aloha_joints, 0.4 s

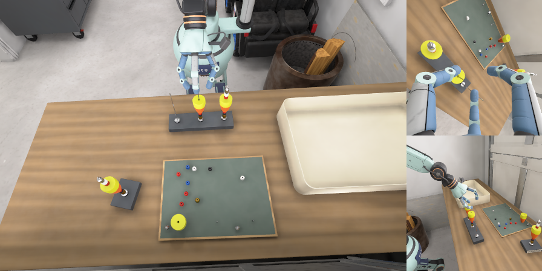R joints 6 -14 126 7 21 54, 437 -37 230, 59 -3 -81, 33 -90 28, 57, tips 0 -37 147, 31 18 146, -32 19 146. Torso joints 206. Base. Camera 842 -24 689, -46 -1 -89, 5 100 -4
[0.103, -0.239, 2.198, 0.115, 0.373, 0.949, 0.40, 0.000, -0.037, 0.147, 0.031, 0.018, 0.146, -0.032, 0.019, 0.146, 0.206, 0.000, 0.000, 0.000]

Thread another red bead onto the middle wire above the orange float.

[0.108, -0.188, 2.140, 0.120, 0.382, 0.934, 0.26, 0.000, -0.027, 0.147, 0.023, 0.013, 0.147, -0.024, 0.014, 0.146, 0.206, 0.000, 0.000, 0.000]
